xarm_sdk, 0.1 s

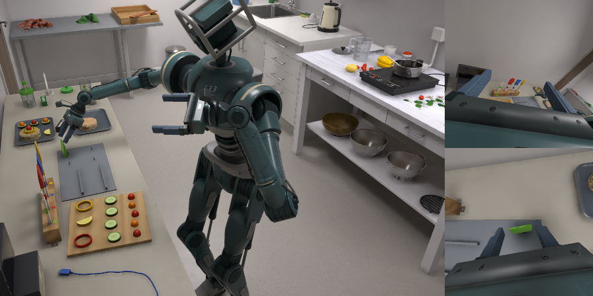R 435 -643 901, 60 -4 -80, -7 -100 -1, 63. L 386 198 1331, 67 -74 -7, -69 -65 32, 110. Base. Camera 870 1055 1804, -54 -67 -51, -78 63 0
right.set_servo_cartesian([435.0, -643.2, 900.8, -179.4, -37.3, -4.6])
right.set_gripper_position(488)
left.set_servo_cartesian([386.4, 197.5, 1330.8, 102.3, -71.0, 30.7])
left.set_gripper_position(850)
base.move(0.0, 0.0, 0.0)

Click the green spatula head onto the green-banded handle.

right.set_servo_cartesian([442.4, -645.2, 881.9, -179.9, -37.0, -4.3])
left.set_servo_cartesian([386.6, 197.4, 1330.7, 102.4, -71.0, 30.6])
base.move(-0.1, 0.0, 0.0)
